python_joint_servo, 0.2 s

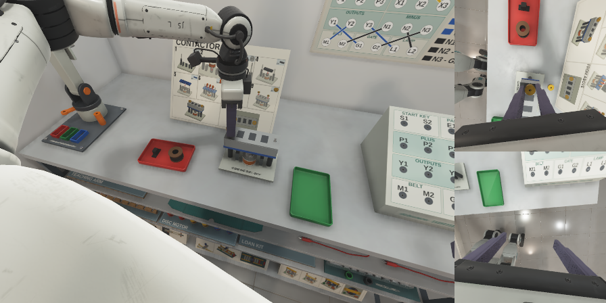R joints 121 64 -100 123 -69 98 -121, 350 -267 254, 0 0 -100, 0 -100 0, 128. L joints 107 41 -113 89 -77 79 163, 515 238 143, 0 0 -100, 88 48 1, 29. Torso joints 346. Base. Head 29 49. Camera 138 38 532, 57 32 -76, 49 -87 0
right.servo_j([2.109, 1.123, -1.744, 2.153, -1.205, 1.706, -2.107])
right.gripper.move(0.128)
left.servo_j([1.871, 0.709, -1.979, 1.552, -1.342, 1.371, 2.850])
left.gripper.move(0.029)
torso.move(0.346)
base.move(0.000, 0.000, 0.000)
head.move(0.513, 0.860)

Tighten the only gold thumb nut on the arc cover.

left.servo_j([1.871, 0.710, -1.978, 1.553, -1.342, 1.371, 2.865])
left.gripper.move(0.000)
head.move(0.512, 0.859)
